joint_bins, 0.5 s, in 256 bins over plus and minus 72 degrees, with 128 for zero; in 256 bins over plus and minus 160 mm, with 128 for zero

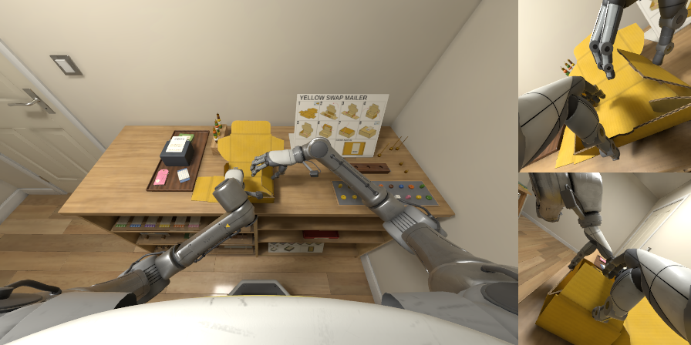R joints 31 34 -34 107 89 -60 -45, 549 -24 108, 1 44 -90, 0 90 44, 73, tips 12 10 134, 25 99 136, 6 99 135, -11 99 131. L joints 13 16 -50 119 -19 -91 58, 519 80 60, 15 2 -99, -98 -10 -15, 102, tips 9 8 133, 25 -111 135, 6 -110 135, -11 -110 131. Torso joints 836. Base. Head 0 52. Camera 127 -2 668, 62 0 -79, 0 -100 0

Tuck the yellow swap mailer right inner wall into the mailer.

128 130 131 130 132 127 129 196 128 125 128 128 128 128 128 128 128 128 128 128 128 128 128 128 127 128 128 248 128 127 128 128 128 128 128 128 128 128 128 128 128 128 128 128 128 128
